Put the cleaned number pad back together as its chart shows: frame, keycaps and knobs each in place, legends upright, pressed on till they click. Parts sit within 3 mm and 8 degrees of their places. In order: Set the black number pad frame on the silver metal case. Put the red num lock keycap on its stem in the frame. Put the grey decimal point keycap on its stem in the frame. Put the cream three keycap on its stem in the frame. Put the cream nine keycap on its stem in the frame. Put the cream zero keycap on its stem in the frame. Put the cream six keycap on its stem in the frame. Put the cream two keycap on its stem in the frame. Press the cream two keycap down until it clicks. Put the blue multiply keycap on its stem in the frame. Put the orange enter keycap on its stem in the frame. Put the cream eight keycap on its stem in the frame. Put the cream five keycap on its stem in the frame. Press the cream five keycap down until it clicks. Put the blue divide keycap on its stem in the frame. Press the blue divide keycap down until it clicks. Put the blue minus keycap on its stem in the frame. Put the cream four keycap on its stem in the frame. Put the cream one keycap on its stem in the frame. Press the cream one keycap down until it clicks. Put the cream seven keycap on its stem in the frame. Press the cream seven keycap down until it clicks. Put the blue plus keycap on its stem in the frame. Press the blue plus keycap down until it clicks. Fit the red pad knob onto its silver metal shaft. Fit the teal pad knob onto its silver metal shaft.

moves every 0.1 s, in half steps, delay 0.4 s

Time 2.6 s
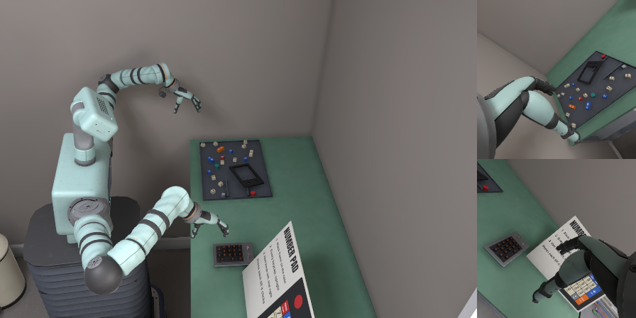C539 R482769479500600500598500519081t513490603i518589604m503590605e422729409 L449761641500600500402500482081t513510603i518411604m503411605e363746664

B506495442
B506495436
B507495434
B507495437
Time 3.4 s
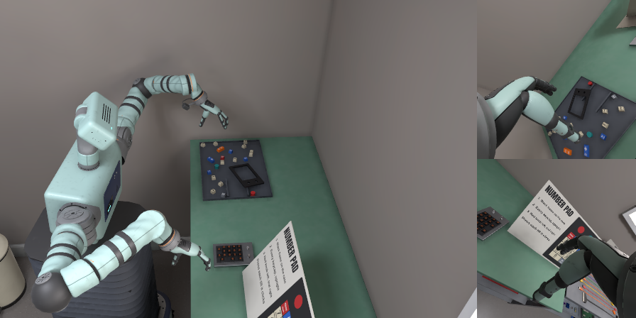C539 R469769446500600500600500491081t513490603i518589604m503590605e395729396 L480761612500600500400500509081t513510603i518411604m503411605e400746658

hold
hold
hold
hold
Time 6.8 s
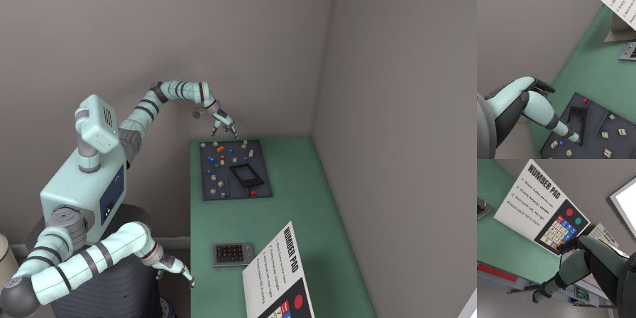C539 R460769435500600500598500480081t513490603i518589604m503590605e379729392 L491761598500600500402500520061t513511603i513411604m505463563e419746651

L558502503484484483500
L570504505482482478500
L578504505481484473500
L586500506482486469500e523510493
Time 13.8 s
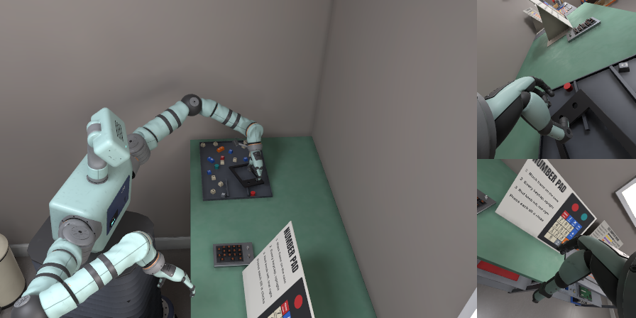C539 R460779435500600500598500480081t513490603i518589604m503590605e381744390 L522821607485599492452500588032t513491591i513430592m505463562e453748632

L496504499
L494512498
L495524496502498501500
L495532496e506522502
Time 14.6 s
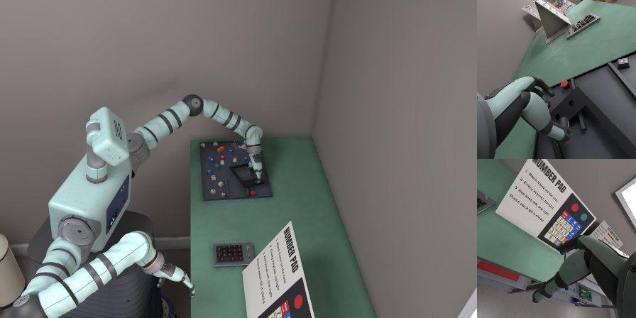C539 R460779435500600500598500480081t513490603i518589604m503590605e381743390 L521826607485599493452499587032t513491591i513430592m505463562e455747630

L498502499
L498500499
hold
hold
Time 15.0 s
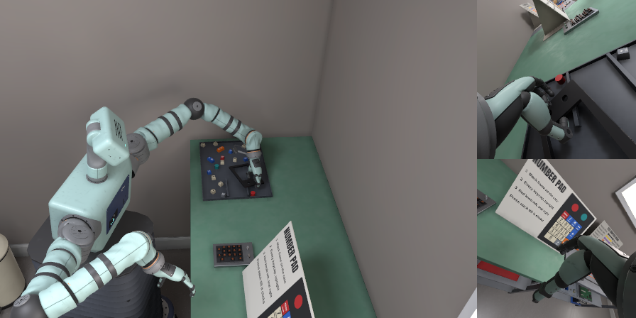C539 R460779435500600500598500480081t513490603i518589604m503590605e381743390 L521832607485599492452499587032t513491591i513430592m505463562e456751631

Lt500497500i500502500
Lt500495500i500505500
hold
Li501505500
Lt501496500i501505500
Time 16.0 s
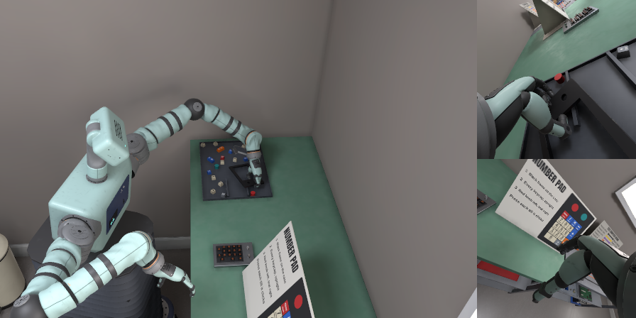C539 R460779435500600500598500480081t513490603i518589604m503590605e381743390 L521832607485599493451499587024t513486591i514436592m505463562e456752631

Lt501493499i501507499m500500497
Lm500500497
hold
Lm500500497
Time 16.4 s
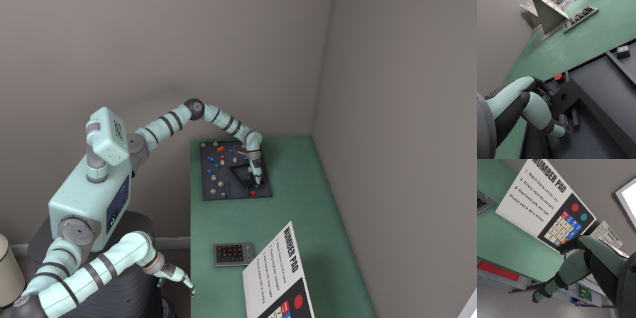C539 R460779435500600500598500480081t513490603i518589604m503590605e381743390 L521832607485599493451499587023t513486591i514437591m505463560e456752631

L496490499
L496482499
L498474499m500500498
L497470497499498497500
L496466480497492497500
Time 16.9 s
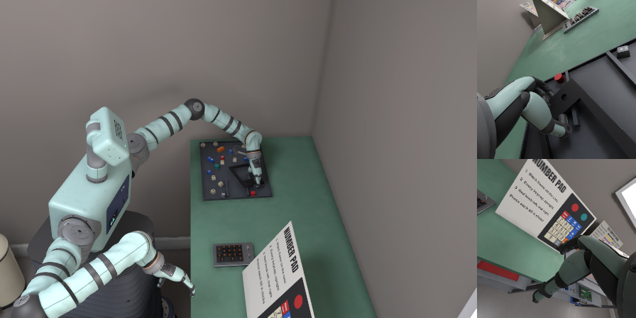C539 R460779435500600500598500480081t513490603i518589604m503590605e381743390 L521832607485599493451499587023t513486591i514437592m505463557e456752631

L495466461495486494500m500499499e476486516
L493472433492476491500
L491476407489464488500
L489480392491460487500
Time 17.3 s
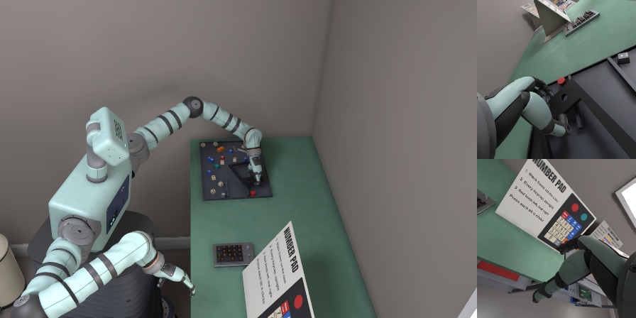C539 R460779435500600500598500480081t513490603i518589604m503590605e381743390 L521828607486599492451500587023t513486591i514437592m506463554e454749632

L490486390495460488500
L492490418497472491500
L493492450499484496500
L495494463499488497500
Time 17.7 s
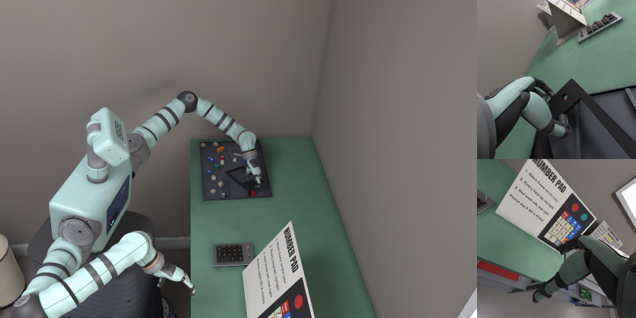C539 R460779435500600500598500480081t513490603i518589604m503590605e381744390 L520822592494599485436508576023t513486591i514437592m505462553e448745635

R497496501 L497494468499488496500
L495496469501488496500
L495498469503490499500
L494498465504488499500e518494474
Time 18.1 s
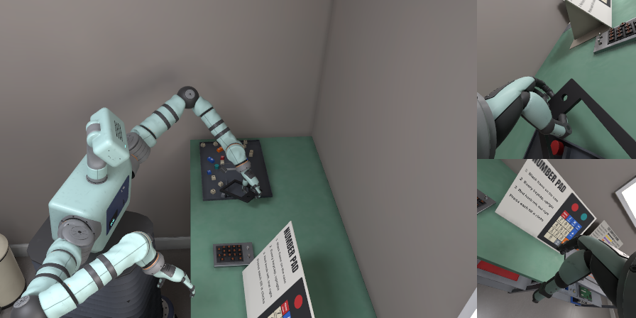C539 R460779434500600500598500480081t513490603i518589604m503590605e381744390 L519821574504598483421514560023t514486591i514437592m505462553e451736629

L493498433504476499500e534494452
L493500401504464501500e551496422
L492504384508460502500e559506405
L493508381509460505500e559520397
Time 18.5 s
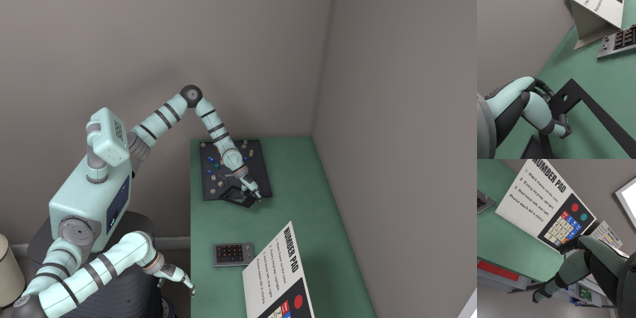C539 R460779435500600500598500480081t513490603i518589604m503590605e381744390 L519821567508598483417516553023t514486591i514437592m505462553e455731622

L493508381508460509500e554532393
L492508384505460510500e541524381
L491510395505464512500e525514372
L493506406505468510500
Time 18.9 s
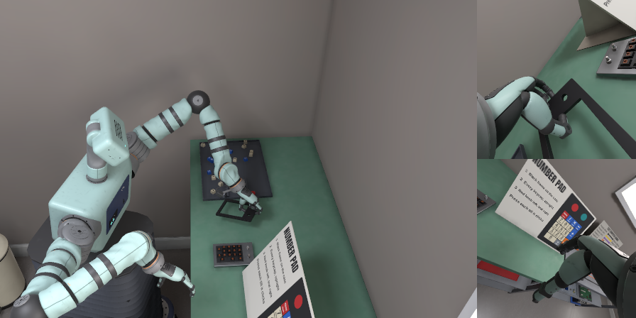C539 R460779435500600500598500480081t513490603i518589604m503590605e381744390 L518822548510599490406513533023t514486591i514437592m505462553e465730607

L494504431502476507500
L495502456501484504500
L498500480
hold
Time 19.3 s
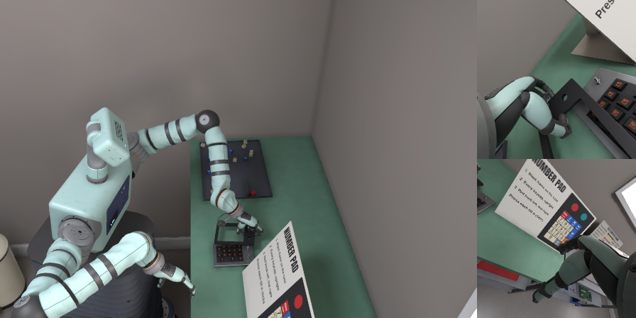C539 R460779434500600500598500480081t513490603i518589604m503590605e381743390 L517825523504600498400504504023t514486591i514437592m505462553e474735581

hold
hold
L497496501
hold
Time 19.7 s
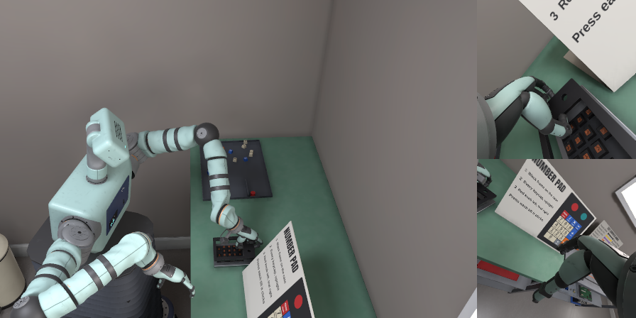C539 R460779434500600500598500480081t513490603i518589604m503590605e381744390 L516826511500600500400500491023t514486591i514437592m505462553e474737567

hold
L498496506
L498496506499500502500
hold
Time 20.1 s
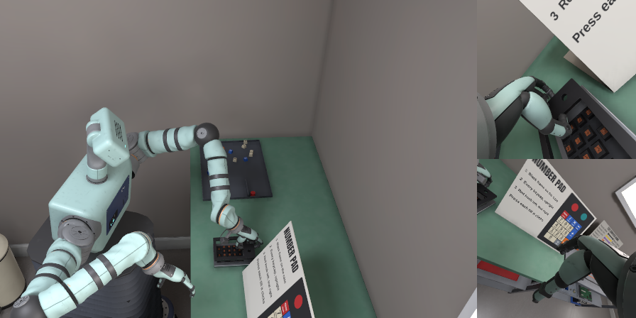C539 R460779434500600500598500480081t513490603i518589604m503590605e381743390 L516826511500600500400500491023t514486591i514437592m505462553e474737567

hold
L498498499497500495500
L497500495497500491500
L497504497498500493500
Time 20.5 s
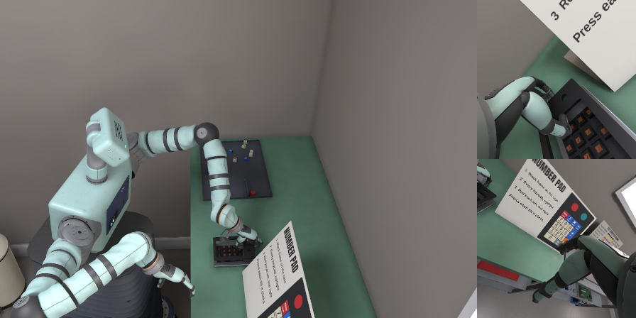C539 R460779434500600500598500480081t513490603i518589604m503590605e381744390 L516826512499600500400499491023t514486591i514437592m505462553e474737567

L496508499
L497512501499500497500
L499510502
L497506501500500500500
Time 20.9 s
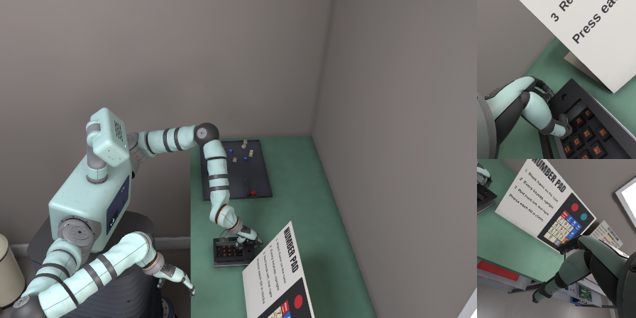C539 R460779434500600500598500480081t513490603i518589604m503590605e381744390 L516826511503600499400502491023t514486591i514437592m505462553e474737567

hold
L499498504
Lt499494498
hold
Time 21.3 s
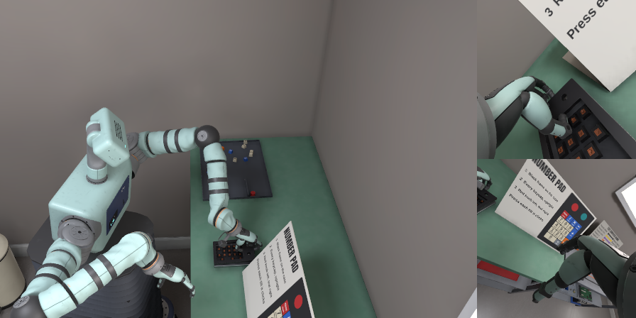C539 R460779434500600500598500480081t513490603i518589604m503590605e381744390 L516829510505600498400504491023t514486591i514437592m505462553e474739566

hold
Lt500497499i500503499
L497496501t501500500i500501500
Lt501501500i500499500
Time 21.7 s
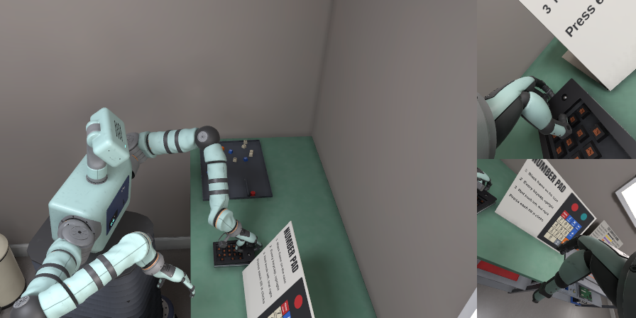C539 R460779434500600500598500480081t513490603i518589604m503590605e381743390 L516830511504600498400504491023t513486591i514437592m505462553e474740566

Lt500502500i500499500
Lt499503500i500498500
Lt499503500i500498500
Lt498504501i500497500
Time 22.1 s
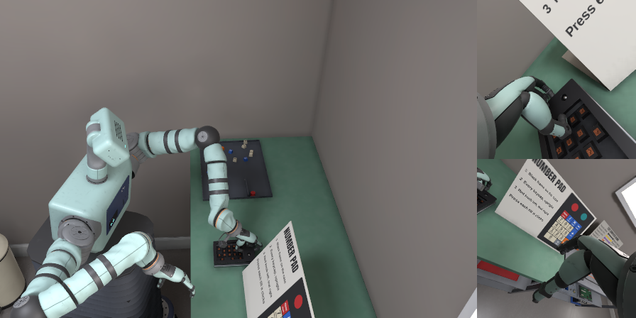C539 R460779434500600500598500480081t513490603i518589604m503590605e381744390 L516830511504600498400504491024t513485591i513437592m505462553e474740566

Lt500502500i500497500m500501504
Lm500500505
Lt500499499m500500505
Lt500499499m500500505
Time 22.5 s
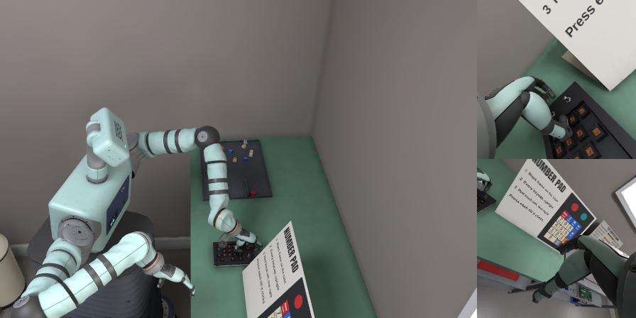C539 R460779434500600500598500480081t513490603i518589604m503590605e381744390 L516829510504600498400504491028t513489591i513434592m505462553e474739565

hold
L499490502i500500499m500501503
L499482502
L495476503500504500500m500500501
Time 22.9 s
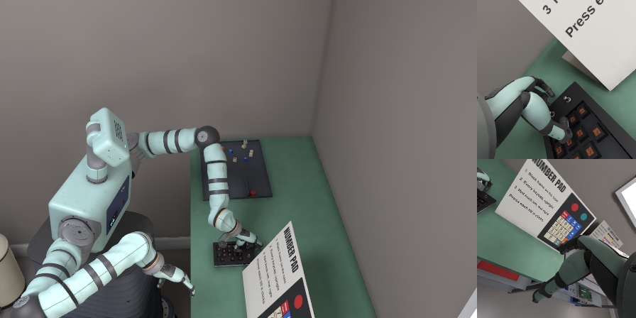C539 R460779434500600500598500480081t513490603i518589604m503590605e381744390 L516829510504600498400504491031t513490591i513432592m505463558e474739566

L491468501500514500500
L485468500500530500500
L479476500501546503500
L475486501501556503500e501496544
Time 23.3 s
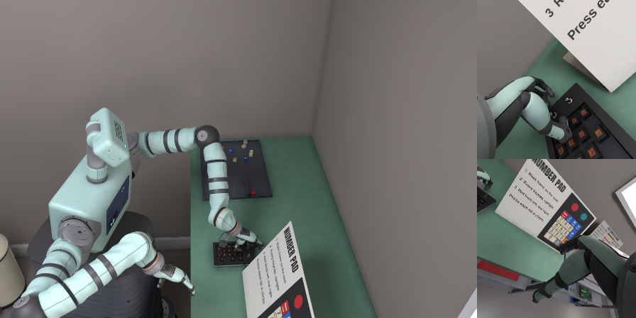C539 R460779434500600500598500480081t513490603i518589604m503590605e381744390 L516828510504600498400504491029t513489591i513432591m505464562e474738566

L471494499501560503500
L470496497501562503500
L471498497501562503500
L473498498501560503500
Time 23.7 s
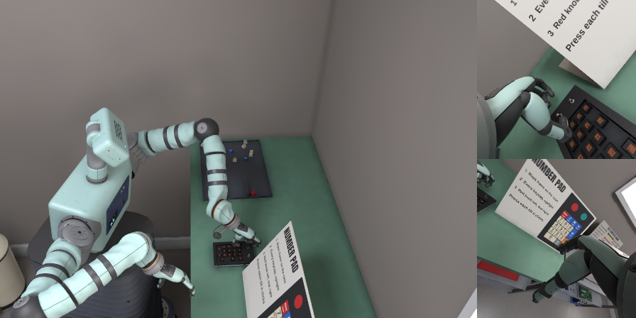C539 R460779434500600500598500480081t513490603i518589604m503590605e381744390 L513822510503600498401503513029t513489591i513432591m505463562e474735573

L475498499501554503500
L479498500501544503500
L484498499500530500500e495486490
L489498501500516500500e497492489
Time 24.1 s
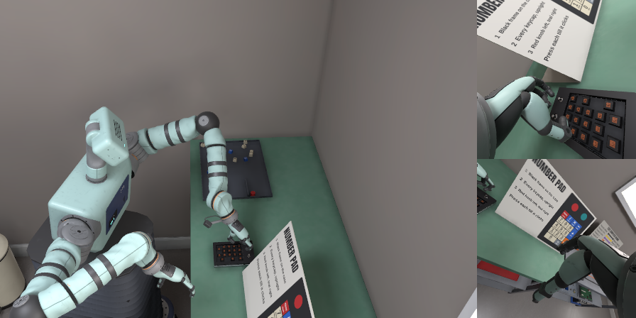C539 R460779434500600500598500480081t513490603i518589604m503590605e381743390 L507821509501600499418502557029t513489591i513432591m505463562e473735583

Le498494493
hold
hold
hold
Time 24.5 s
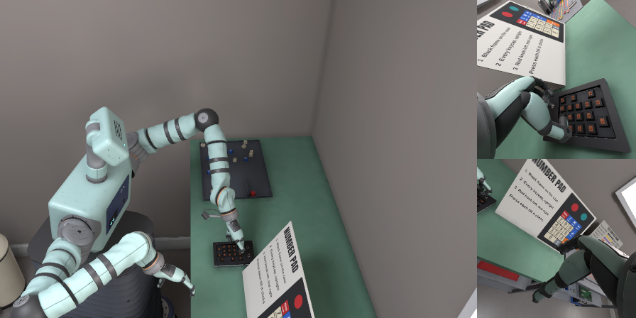C539 R460779434500600500598500480081t513490603i518589604m503590605e381743390 L503822508501600500441501581029t513489591i513432591m505463562e472733584

hold
hold
hold
L497500503
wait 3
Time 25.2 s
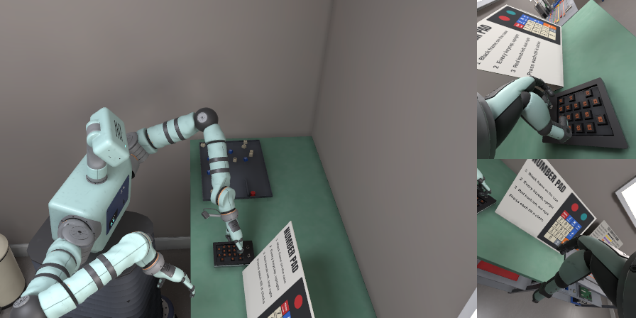C539 R460779434500600500598500480081t513490603i518589604m503590605e381743390 L502822508500600500443500582029t513489591i513432591m505463562e472732583

Lt500501501i499499502
Lt502504506i499495508
Lt503510512i499487513
Lt499516512i500484511
Lt500517507i501488505
Lt499511502i501493500
Lt500505499
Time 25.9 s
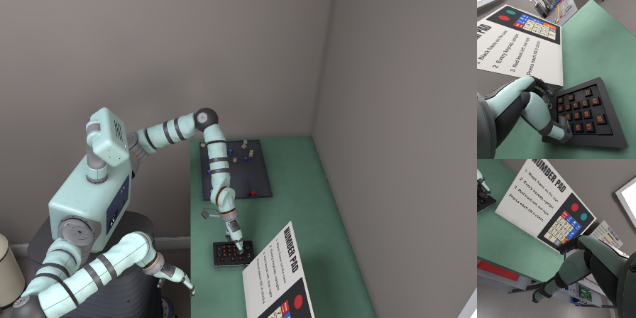C539 R460779434500600500598500480081t513490603i518589604m503590605e381743390 L502822509500600500443500582032t513491592i512430594m505463562e472732584

Lt499502499
hold
L497504501
L497516501
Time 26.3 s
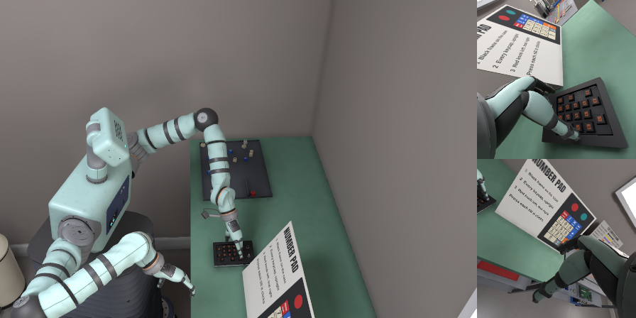C539 R460779434500600500598500480081t513490603i518589604m503590605e381743390 L502822509500600500443500582058t514509604i513412604m505463562e472732584

L497520501500502500500
L499518502
L499514502
L497512501
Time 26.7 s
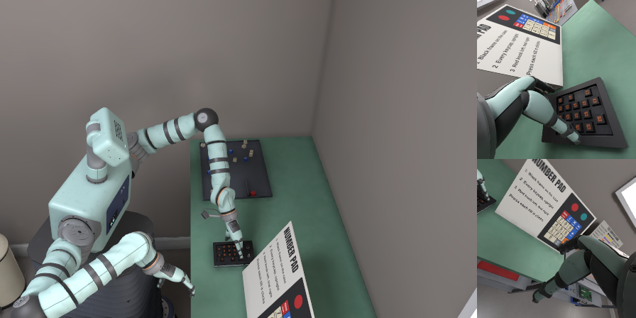C539 R460779434500600500598500480081t513490603i518589604m503590605e381743390 L502823509500600500443500582061t513511603i513411604m505463562e472733584

L497514503
L497518503
L499520504
Lt502498501i502502501
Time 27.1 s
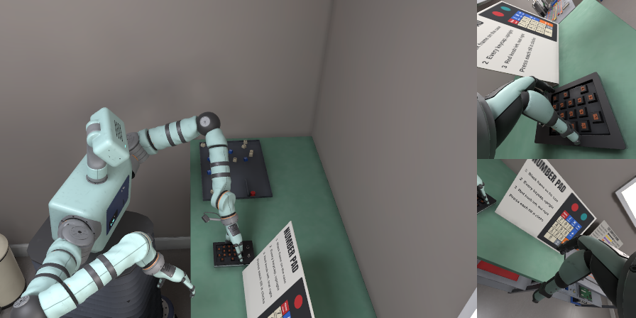C539 R460779434500600500598500480081t513490603i518589604m503590605e381743390 L502827508500600500444500583061t513511603i513411604m505463562e474737584

L501512504
L501502504t503497501
L499490504t503496501i502502501
L497480503
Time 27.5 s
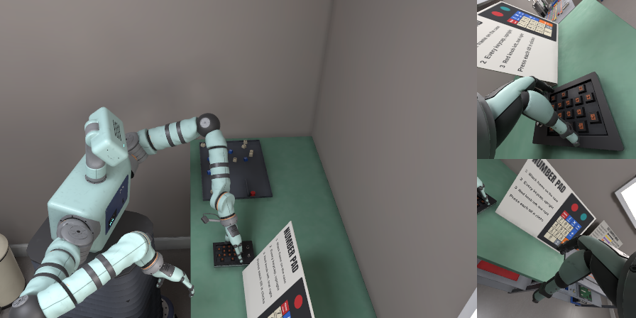C539 R460779434500600500598500480081t513490603i518589604m503590605e381743390 L502828508500600500444500583063t511512602i512410603m505463562e475739584

L497468501t501498501i501502501
L495460503t499501501i499500500
L495468503
hold
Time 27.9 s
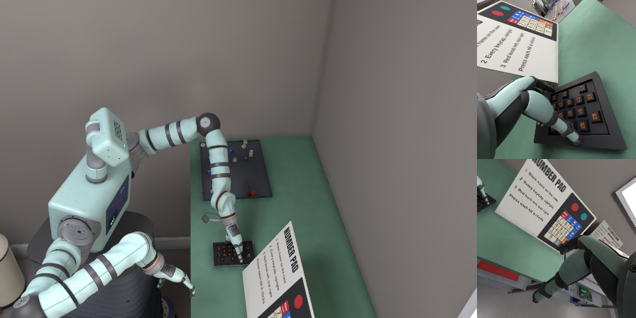C539 R460779434499600500598501480081t513490603i518589604m503590605e381744390 L502827508500600500444500583061t513511603i513411604m505463562e474737584

L499496502t499502499
Li500499500
hold
hold
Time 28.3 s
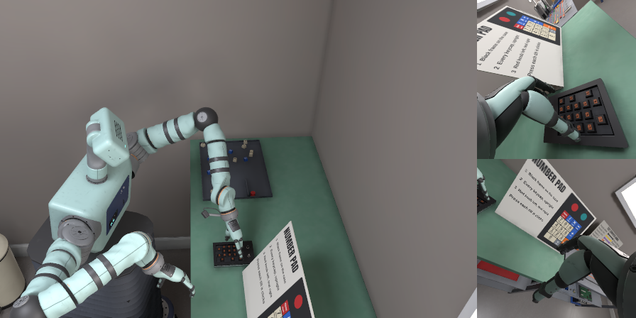C539 R460779434500600500598500480081t513490603i518589604m503590605e381743390 L502821509500600500444500583059t514509604i513412604m505463562e472731584

hold
hold
hold
hold
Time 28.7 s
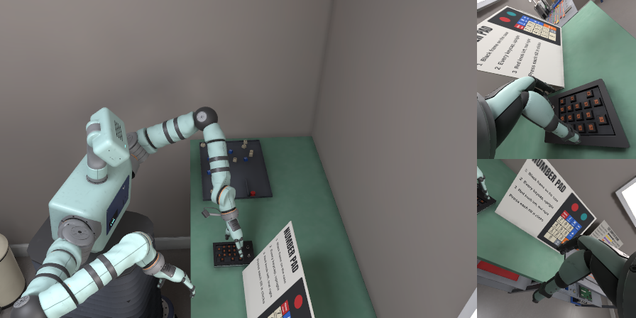C539 R460779434500600500598500480081t513490603i518589604m503590605e381743390 L502821508500600500444500583061t513511603i513412604m505463562e472731583

L497498501
hold
hold
hold
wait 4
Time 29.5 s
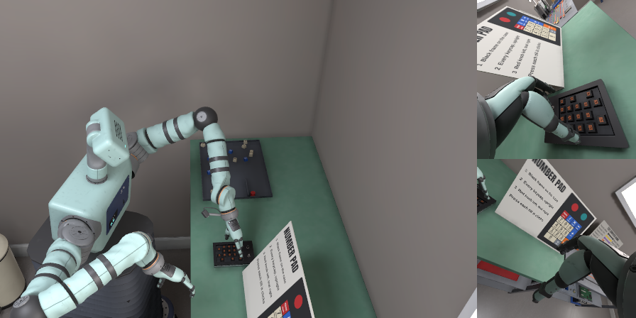C539 R460779434500600500598500480081t513490603i518589604m503590605e381743390 L502820508500600500444500583061t513511603i513412604m505463562e472731583

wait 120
L495496522500492500500t500491501i500504501
L492496546498486499500t500485501i500510501
L489496576498478499500t500484501i500512501
L487496603500470500500t500486501i500510500
L485496617500466500500t500487500i500509499
L483498622500466500500t500490500i500510499e457506600
L484500625500468500500t500497500i500510500e447508597
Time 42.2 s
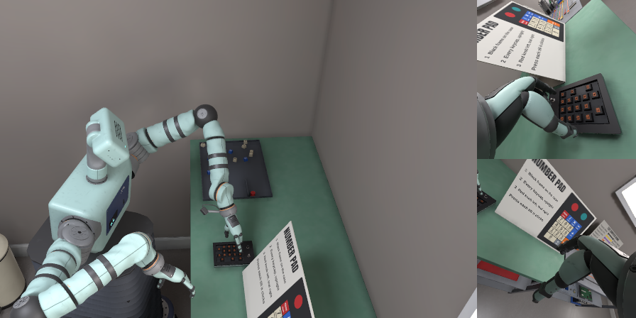C539 R460779434500600500598500480081t513490603i518589604m503590605e381743390 L501820515500600500437501578046t513500604i513420606m505463562e471732589

L485500623500470500500t500499500i500505500e438522598
L483498622501470498500t500498500i500503500e426526598
L484498625501472498500t500499500i500502500e413530592
L484498625502474501500t500494499i500508499m500500499e406532582
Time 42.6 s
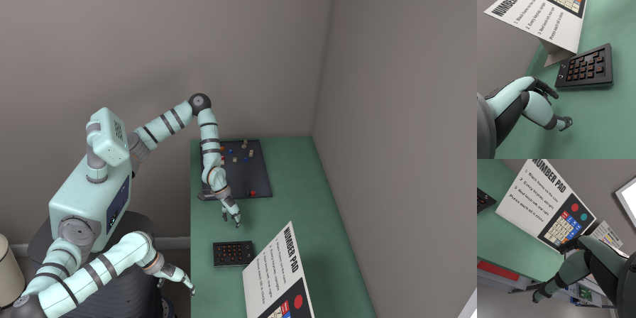C539 R460779435500600500598500480081t513490603i518589604m503590605e381743390 L499820541501600499420502560026t513486604i513432605m505463562e464734612

L485498623502476501500t500499500i500501500m500500501
L485500623500478500500m500500501
L483500622500480500500
L485498623503482499500
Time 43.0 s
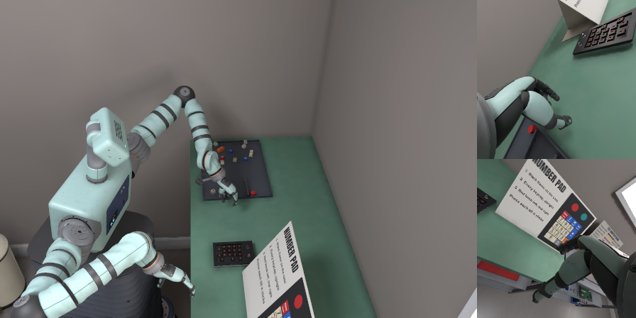C539 R460779435500600500598500480081t513490603i518589604m503590605e381744390 L496820568503600498409503541023t513485604i513437605m505463562e447740635

L485498623503482499500
L485496623501484498500
L484496621501486498500
L484498621500488500500e441504501
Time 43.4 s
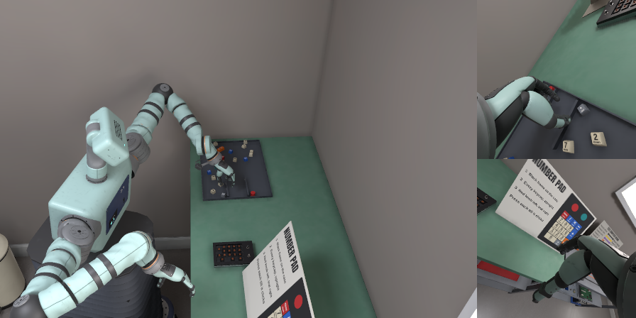C539 R460779435500600500598500480081t513490603i518589604m503590605e381743390 L492820595503600498403504525021t513484604i513438605m505463563e422745648

L484498619500490500500e454504498
L487498609503492499500e470502497
L488500595503494499500e482506499
L491500569e487508500
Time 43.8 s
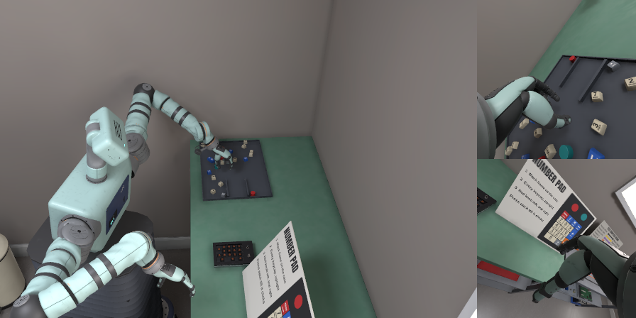C539 R460779435500600500598500480081t513490603i518589604m503590605e381744390 L489820623505600499401505514021t513484604i513438605m505463563e403748651

L493500542503498499500e496506501
L495500522
hold
L498496499500500500500
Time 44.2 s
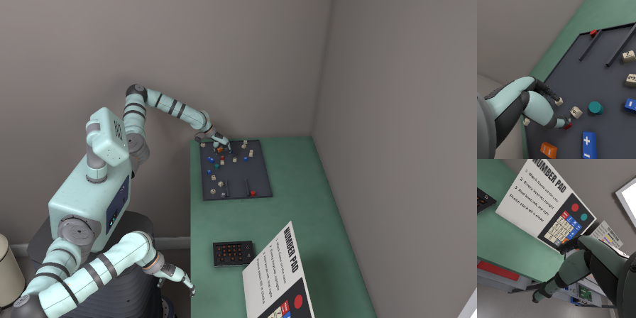C539 R460779435500600500598500480081t513490603i518589604m503590605e381744390 L487821646505600499401506509021t513484604i513438605m505463563e394749651

hold
hold
hold
hold
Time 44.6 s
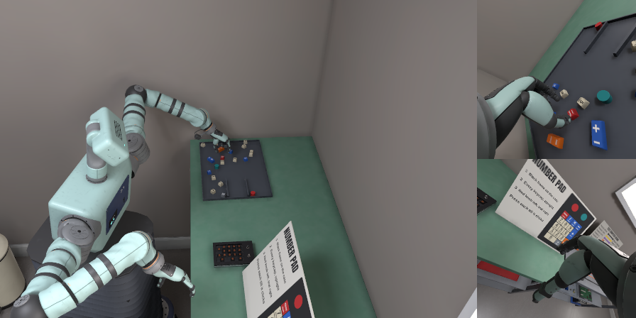C539 R460779435500600500598500480081t513490603i518589604m503590605e381744390 L486821650506600500401506508021t513484604i513438605m505463563e394750651

L499496497
L499496496
L499496497
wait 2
L497502501500506500500t500495500i500504500
L497508503500512500500
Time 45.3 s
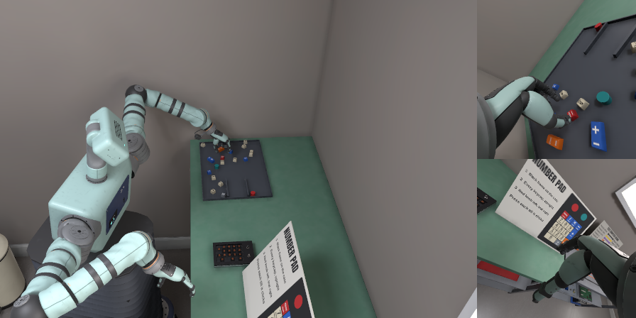C539 R460779435500600500598500480081t513490603i518589604m503590605e381744390 L487821649506600499400506508021t513484604i513438605m505463563e394750651

L499510504500514500500t500495500i500504500
L499510504500510500500m500500499e512502502
L497514501500506500500t500493498i500507498m500500498e516496501
L497518501t500499500i500501500m499500500e516494501
L497520501t500494499i500506499m500500499
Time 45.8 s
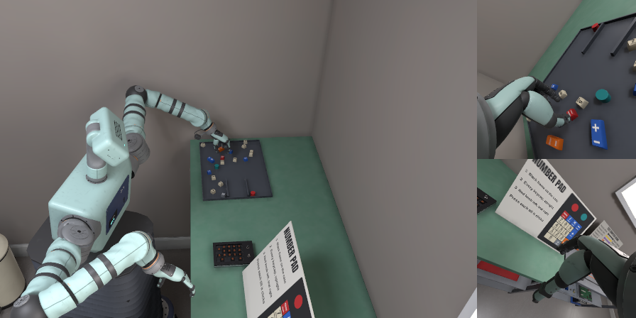C539 R460779435500600500598500480081t513490603i518589604m503590605e381744390 L486822650506600499401506513017t513481604i513440605m505463563e394751651

L498518499t500502501i500498501m500500501
L498512499
L498506499e511492499
hold
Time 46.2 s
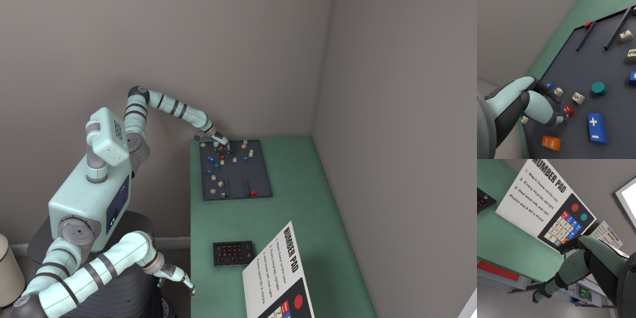C539 R460779435500600500598500480081t513490603i518589604m503590605e381744390 L487826650505600499402506518009t513476604i513445604m505463561e397751651

Lt500501500
hold
hold
Lt500495500i500504500
